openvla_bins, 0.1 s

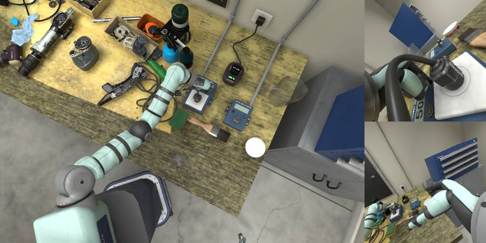R 136 375 700, -32 -80 51, 94 -35 3, 81, tips 13 -10 103, 18 89 104, 3 90 105. L 121 -144 1078, 32 21 92, -93 -11 35, 0, tips 17 -37 68, 15 -40 105, 5 -37 63. Camera 1098, 0 -17 -99

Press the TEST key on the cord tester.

128 128 128 128 128 128 255 128 128 128 128 128 128 128 128 128 128 128 128 128 128 128 0 128 128 128 128 128 128 128 128 128
